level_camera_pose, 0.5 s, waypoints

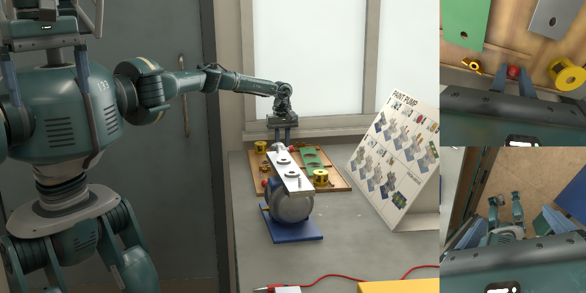R -293 132 748, 0 100 0, -71 0 -70, 110. L 205 533 1596, 0 100 0, -100 0 -7, 23. Base. Camera 558, -2 31 95, 100 6 0
R427533437500600500429500430110 L551633649500600500400500493023 B500500500

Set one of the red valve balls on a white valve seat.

L551616645500600500400500493015
